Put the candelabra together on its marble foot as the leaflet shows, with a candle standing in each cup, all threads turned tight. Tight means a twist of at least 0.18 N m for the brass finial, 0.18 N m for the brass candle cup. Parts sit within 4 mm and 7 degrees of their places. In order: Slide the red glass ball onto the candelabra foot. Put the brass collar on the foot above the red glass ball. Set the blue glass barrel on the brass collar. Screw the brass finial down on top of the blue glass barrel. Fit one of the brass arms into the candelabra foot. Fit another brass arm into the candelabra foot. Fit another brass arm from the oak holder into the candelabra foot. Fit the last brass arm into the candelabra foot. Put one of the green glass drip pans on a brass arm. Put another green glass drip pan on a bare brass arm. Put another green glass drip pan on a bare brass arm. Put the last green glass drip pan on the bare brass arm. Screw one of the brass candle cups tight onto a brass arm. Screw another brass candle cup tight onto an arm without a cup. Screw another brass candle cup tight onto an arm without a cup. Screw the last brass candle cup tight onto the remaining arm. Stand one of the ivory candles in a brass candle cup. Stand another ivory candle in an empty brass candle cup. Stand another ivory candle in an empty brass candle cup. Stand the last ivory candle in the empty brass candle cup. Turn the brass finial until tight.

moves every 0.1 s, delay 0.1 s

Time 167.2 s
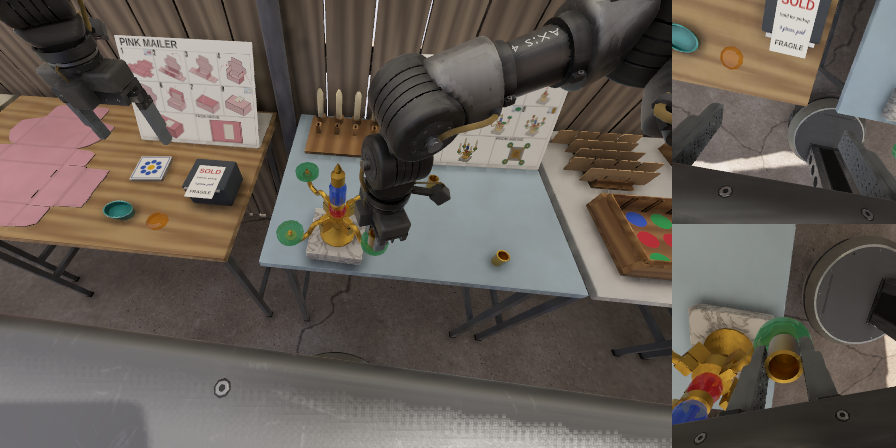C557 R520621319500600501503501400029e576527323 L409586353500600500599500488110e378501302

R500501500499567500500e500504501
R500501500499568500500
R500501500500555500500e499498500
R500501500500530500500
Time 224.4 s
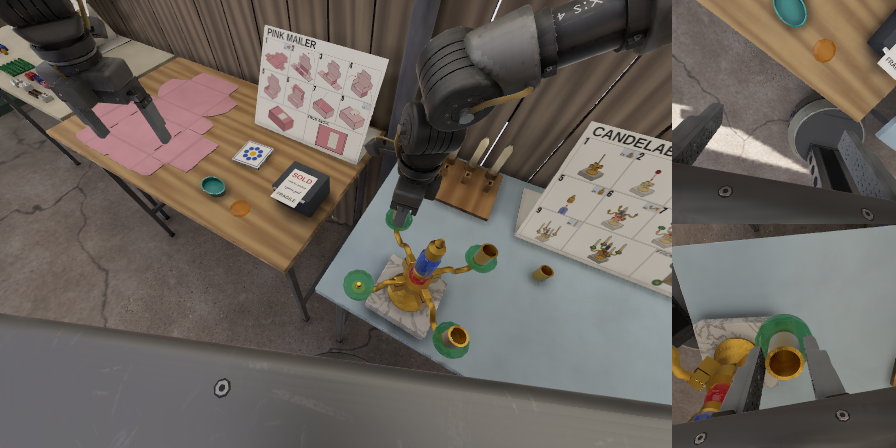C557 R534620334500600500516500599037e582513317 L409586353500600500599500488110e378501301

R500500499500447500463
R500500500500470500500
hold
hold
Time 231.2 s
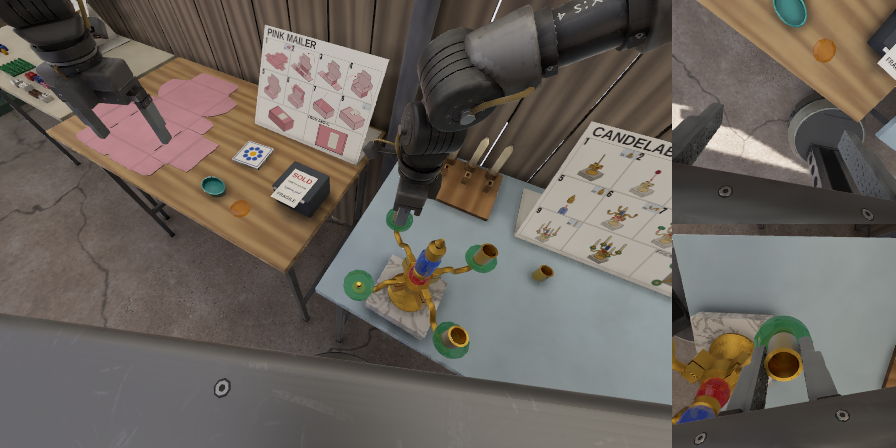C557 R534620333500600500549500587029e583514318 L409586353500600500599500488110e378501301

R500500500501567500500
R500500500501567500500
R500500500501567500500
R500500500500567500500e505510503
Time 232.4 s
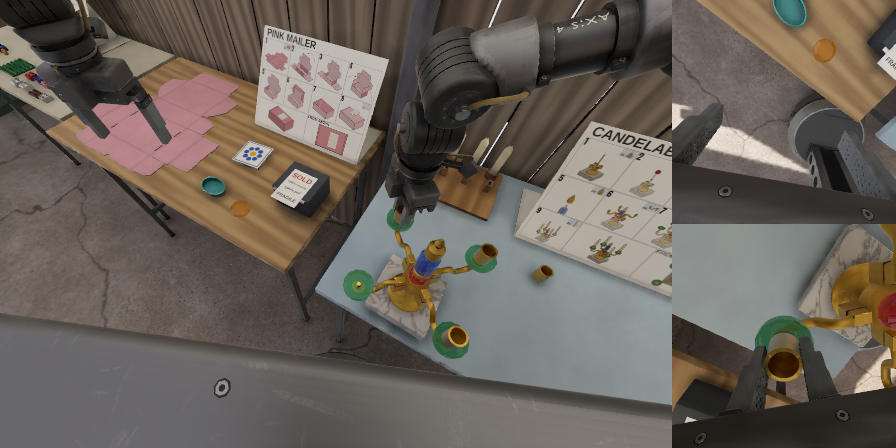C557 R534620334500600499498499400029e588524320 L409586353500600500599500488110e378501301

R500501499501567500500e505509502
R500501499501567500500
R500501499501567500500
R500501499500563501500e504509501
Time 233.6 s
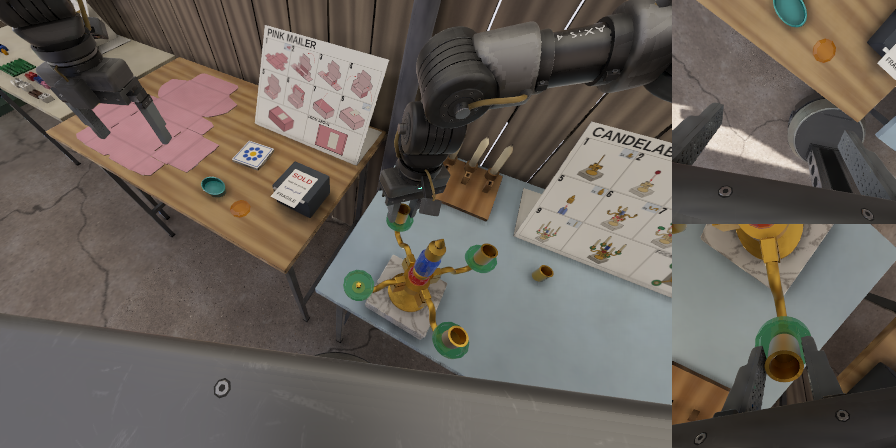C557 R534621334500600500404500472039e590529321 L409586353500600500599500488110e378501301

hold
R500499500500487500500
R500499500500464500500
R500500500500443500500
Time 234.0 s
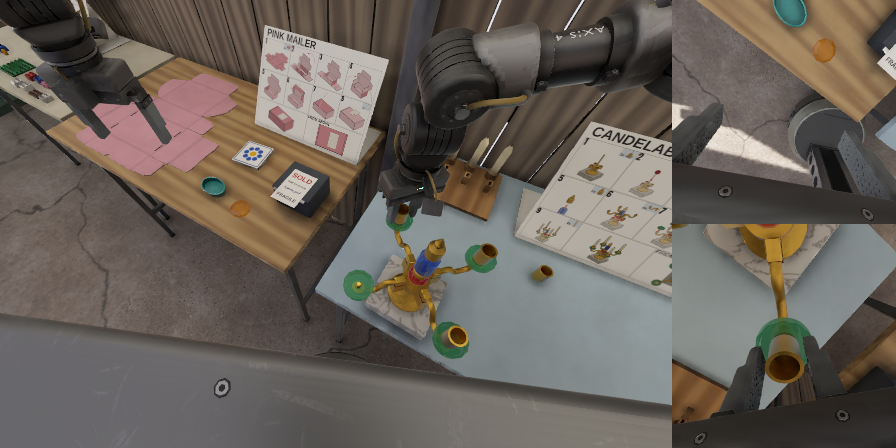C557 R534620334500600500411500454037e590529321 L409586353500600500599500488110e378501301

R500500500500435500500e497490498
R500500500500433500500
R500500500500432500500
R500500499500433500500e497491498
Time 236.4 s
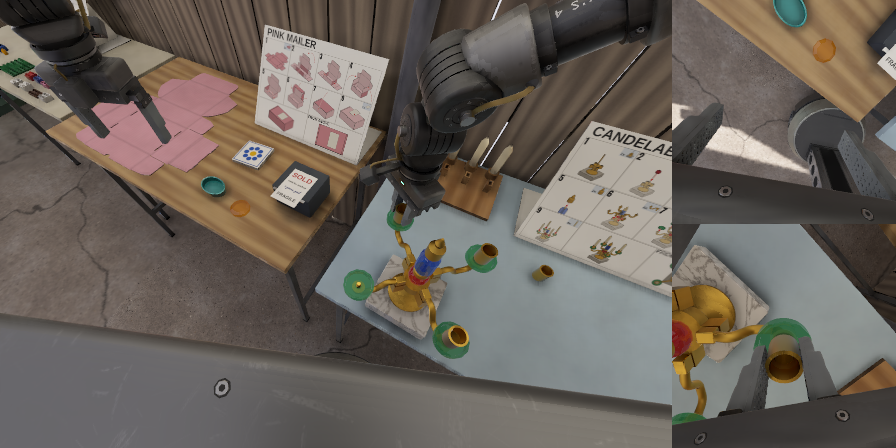C557 R534620333500600500457500590029e579510316 L409586353500600500599500488110e378501301

hold
R501500500500513500500
R500500500500537500500e503504502
R500500499500557500500
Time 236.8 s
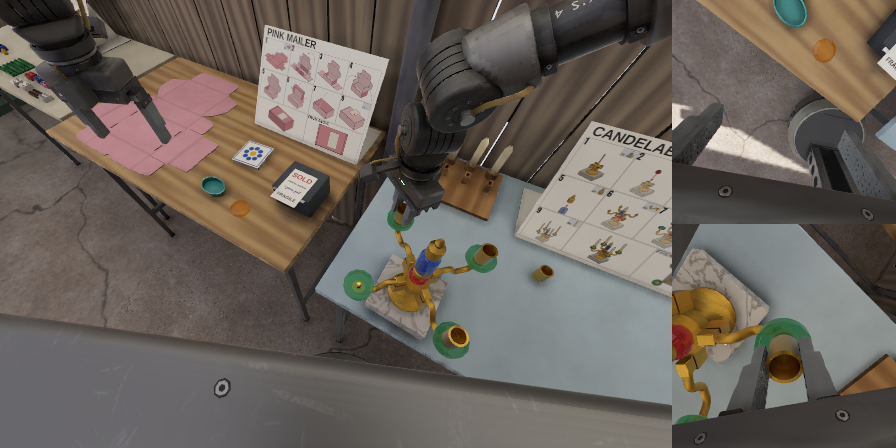C557 R535620334500600500475500597029e580511317 L409586353500600500599500488110e378501301

R500500499500566501500
R500501499500567501500e508509503
R500501499500568500500
R500501499500567500500
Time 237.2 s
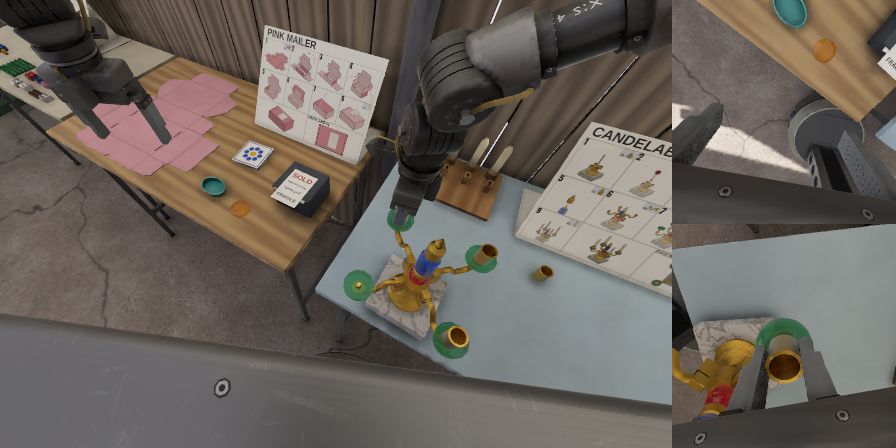C557 R534621334500600500558500581029e582515318 L409586353500600500599500488110e377501301

R500501499500567500500
R500501499500567500500e506509502
R500501499500567500500
R500501499500567500500
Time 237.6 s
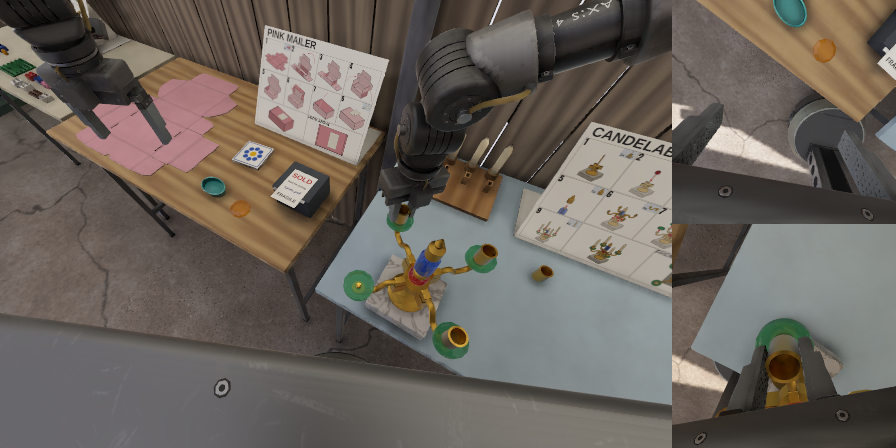C557 R534620334500600500600500507029e585518319 L409586353500600500599500488110e378501301

R500501499501567500500e506510503
R500501499501568500500
R500501499501568501500e505509502
R500502500501567501500
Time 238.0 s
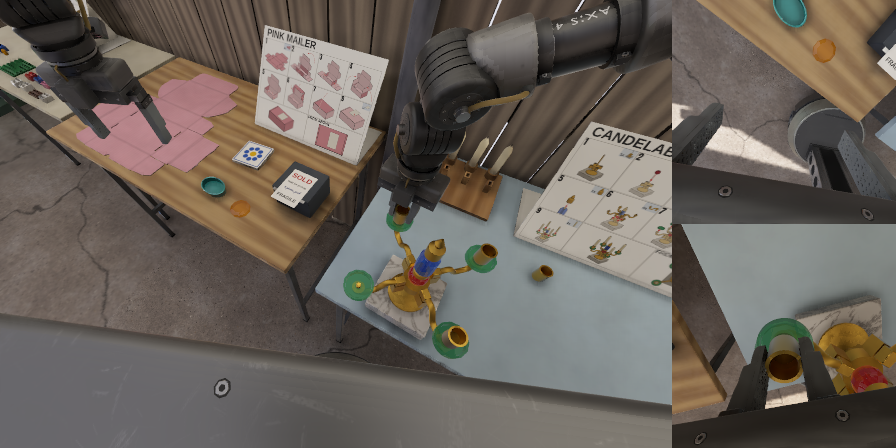C557 R534620333501600500568499427029e586522320 L409586353500600500599500488110e378501301

R500502500501566501500
R500502500501567500500e505510502
R500501500501567500500
R500501500501568501500
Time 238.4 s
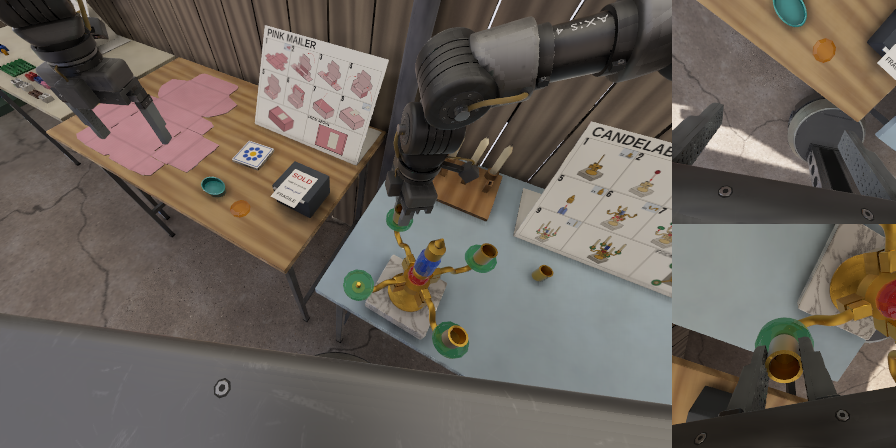C557 R535620333501600500487500401028e588525321 L409586353500600500599500488110e378501301

R499501500501567501500e504510502
R498502500501569501500
R500502499500569500500e502508502
R500502498500556501500
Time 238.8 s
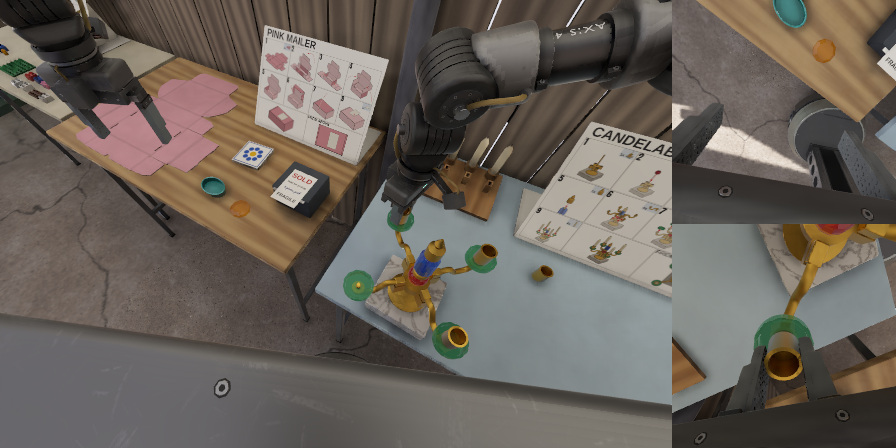C557 R534621334500600500416501446030e589529321 L409586353500600500599500488110e378501301

R500501498500532501500
hold
hold
hold
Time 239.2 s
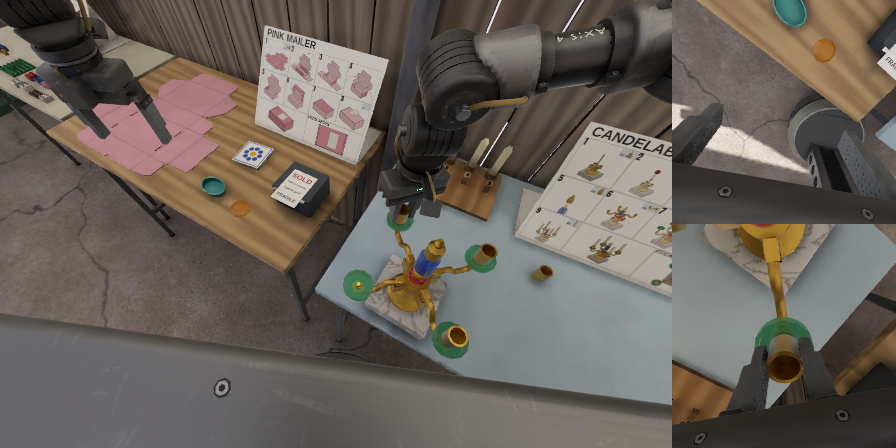C557 R535621334500600501404500471028e590530321 L409586353500600500599500488110e378501301

R499500500500500500510
R499500500500501500508
hold
hold
R500500500500489500500
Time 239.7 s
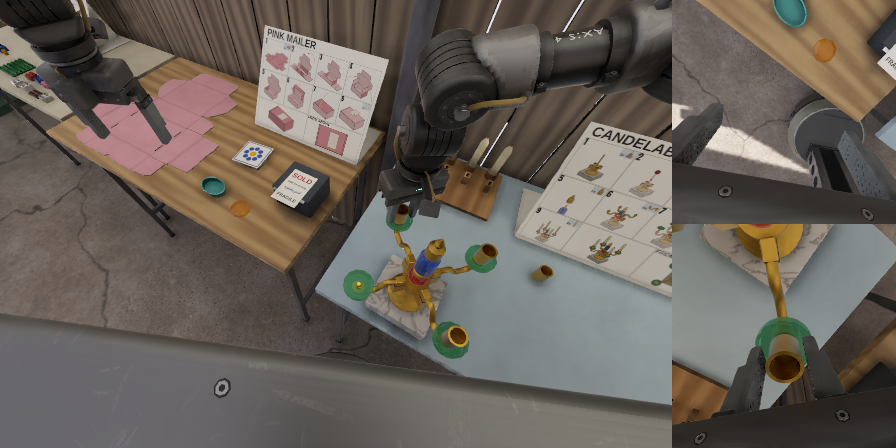C557 R534621334500600501404500472036e590530321 L409586353500600500599500488110e378501301

R501500499500469500500
R501500499500452500500e499492498
R500499500500446500500
R500499500500445500500
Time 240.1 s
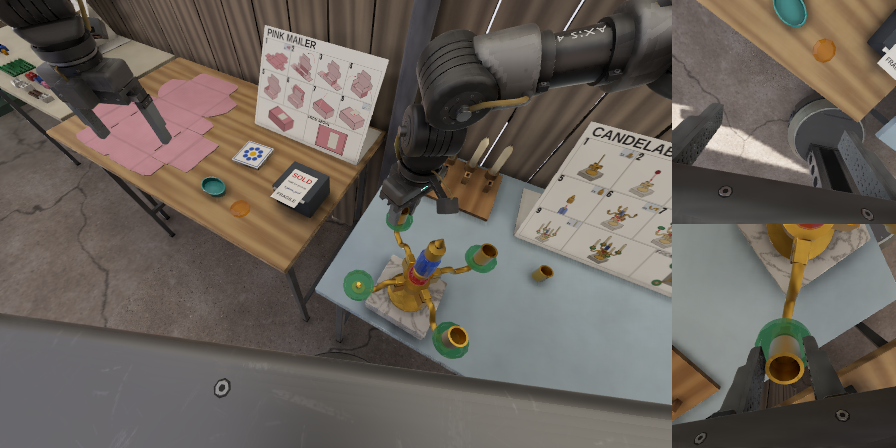C557 R534621333500600500430500428036e589528321 L409586353500600500599500488110e378501301

R500500500500444500500
R500500500500456500464
R500500500500475500500
hold
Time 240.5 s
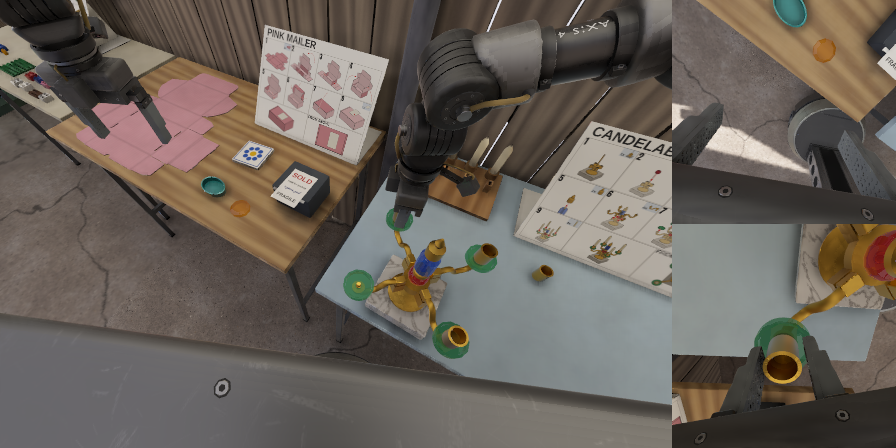C557 R534621333499600500481500402032e589526321 L409586353500600500599500488110e378501301

hold
hold
hold
R501500500500511499500e498498500
R501501500500530499500
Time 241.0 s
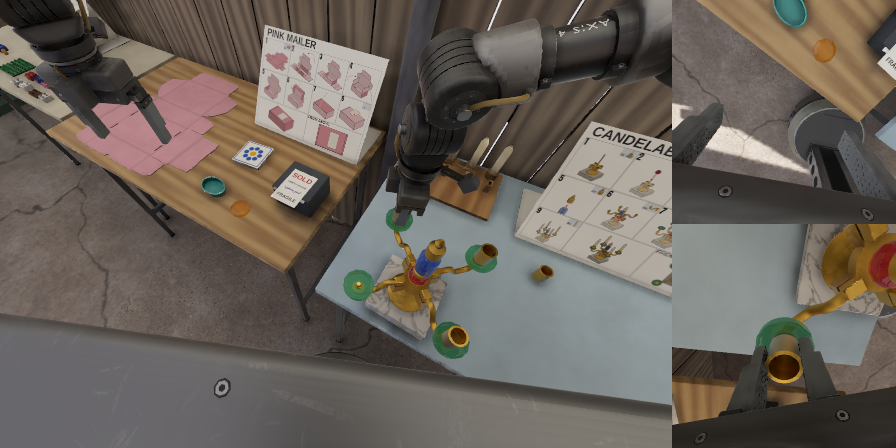C557 R534620334500600500481500402028e589526321 L409586353500600500599500488110e378501301

R499501499500547500500
R499501499501555501500e503507501
R500501498500558500500
R501502497500557500500
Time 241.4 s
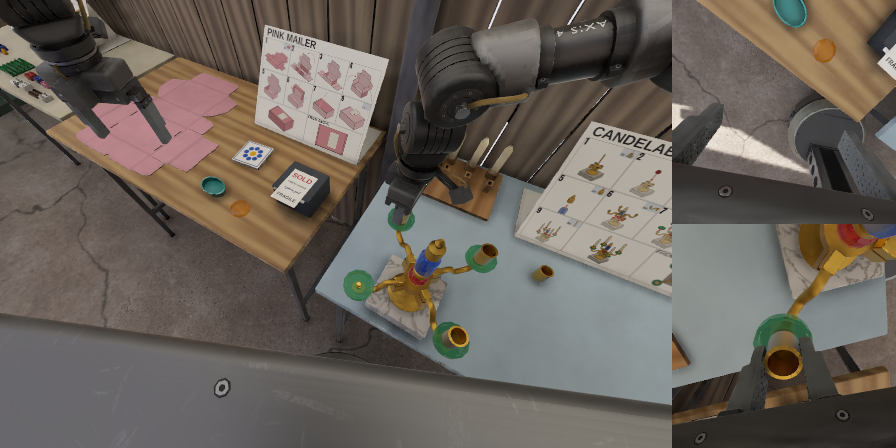C557 R534620334500600500430500428029e589527321 L409586353500600500599500488110e378501301

R500502497500546501500
R499502498500526501500
hold
hold
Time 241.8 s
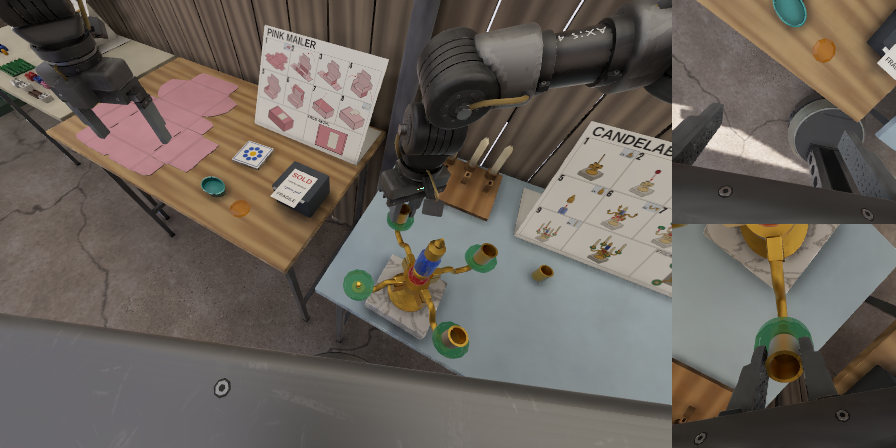C557 R535620334500600500404500471029e590530321 L409586353500600500599500488110e378501301

R499500499500501500500
hold
hold
R499501500499501500512
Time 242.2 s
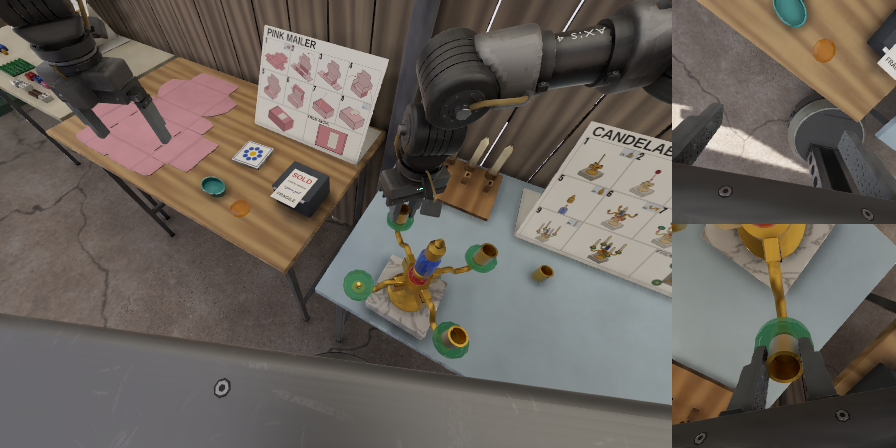C557 R535620334500600501404500471028e590530321 L409586353500600500599500488110e378501301

hold
hold
hold
R500497500
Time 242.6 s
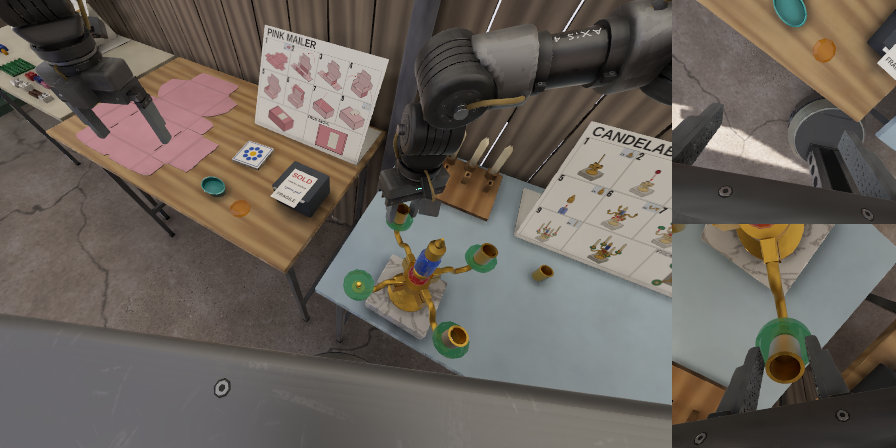C557 R534621334500600500404500472040e590530321 L409586353500600500599500488110e378501301

R500488499e500483496
R501475499501498500500e499468491
R505460499501488500500e504457485
R511451497500476500505e512458480
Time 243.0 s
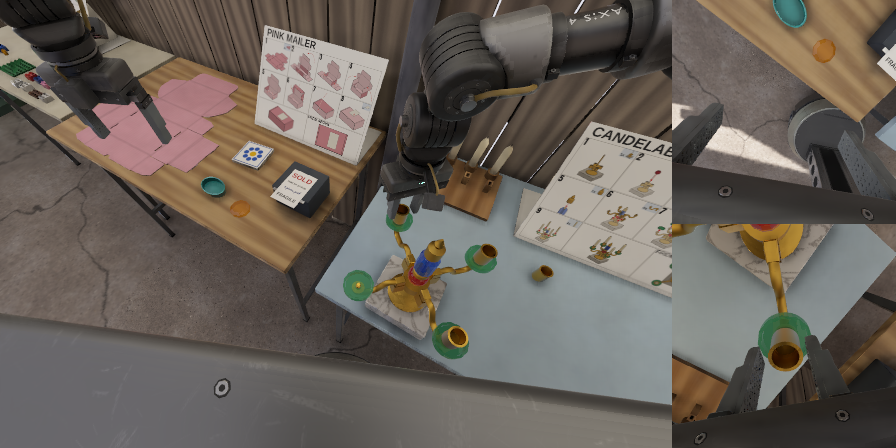C557 R535613333500600501406500467040e590521319 L409586353500600500599500488110e378501301

R528454495500467500500e528464475
R546466491500464500500e542474471
R560486489499463500500e552489471
R564503488499463500500e554502473
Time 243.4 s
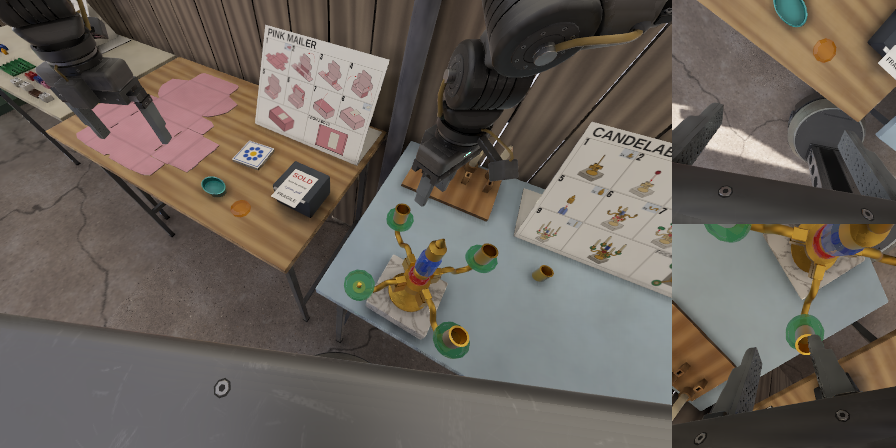C557 R550599331500600501429500429045e604510308 L409586353500600500599500488110e378501302

R563517488499463500500e552513475
R562523489500463499500e550517474
R562527489500463499500e548521473
R561527488500463499500e545521471
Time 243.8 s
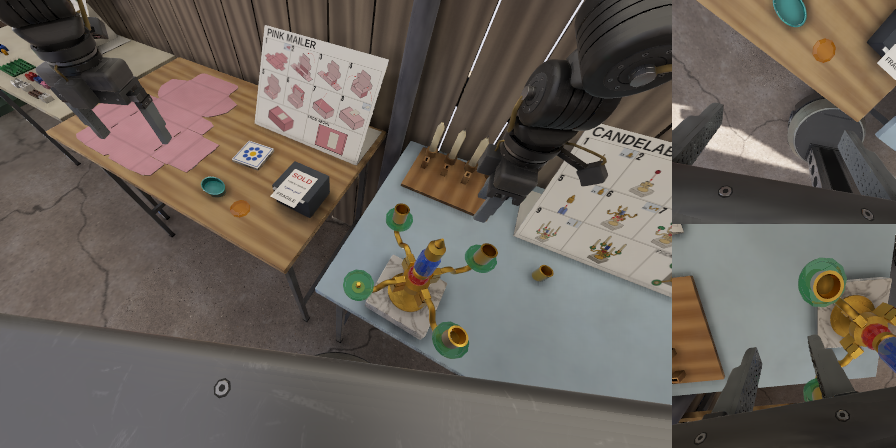C557 R573607326500600500471500404045e624516298 L409586353500600500599500488110e378501301

R562527488500463500500e543523468
R561527488500463500500e540523466
R560528489500463500500e537524465
R559529489501463499500e533524465
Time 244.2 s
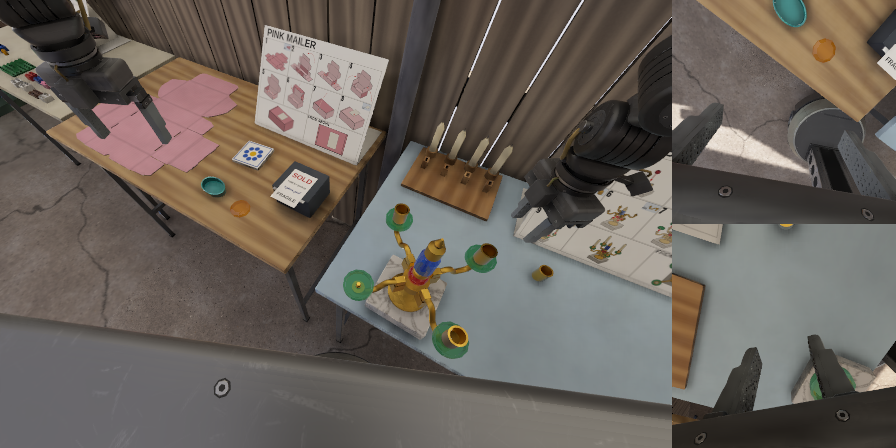C557 R597617322499600500519500402045e639525285 L409586353500600500599500488110e377501301

R558533489501462499500e529526466
R555536489501463499500
R548543490500463499500e520534476
R539545493500466500500e515537483
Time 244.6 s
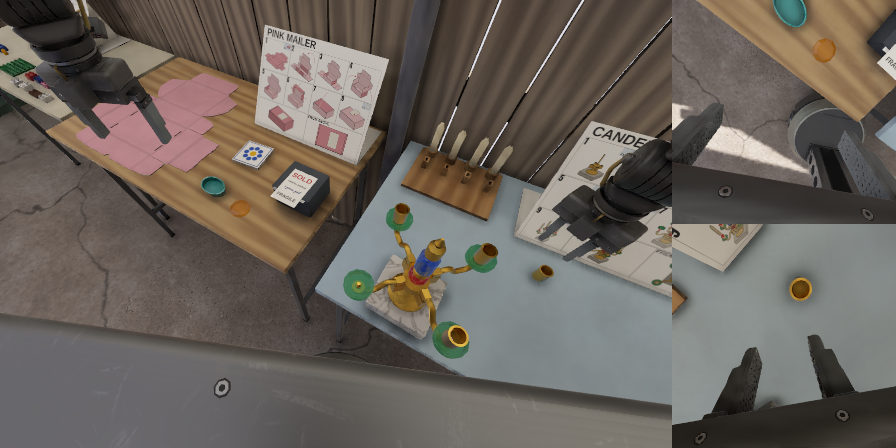C557 R618631318500600500563500422045e650536273 L409586353500600500599500488110e377501301

R525541496500472500500e509534491
R513532498500480500500e505525496
R504518499501488499500e502516498
hold
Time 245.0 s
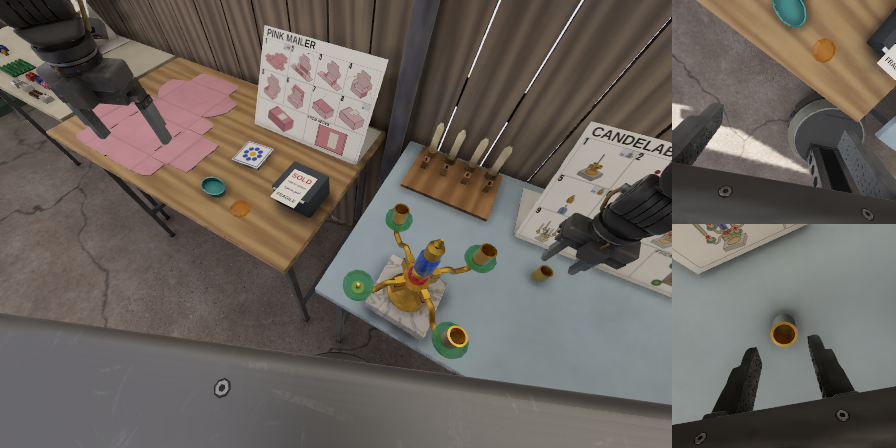C557 R625645317500600500583500444045e652546271 L409586353500600500599500488110e377501301

hold
hold
hold
R499511500
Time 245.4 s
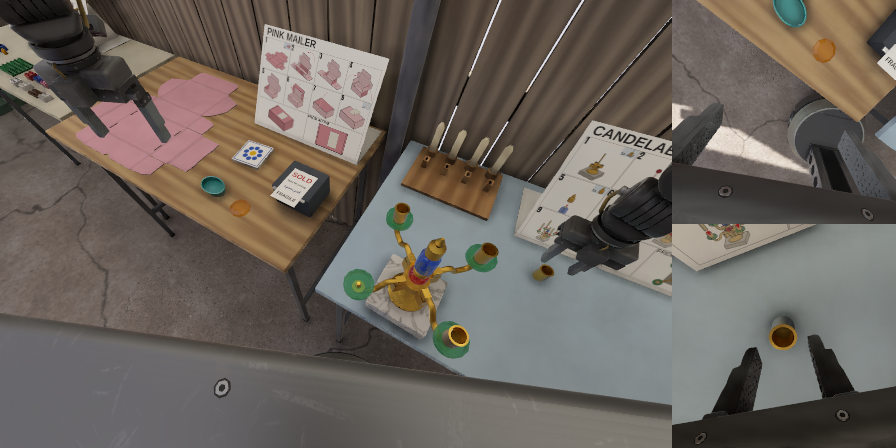C557 R625644317500600500583500444045e652546271 L409585353500600500599500488110e378501301

R499522500
R499530500
R500529501
R500524500e498516504 Le500500501
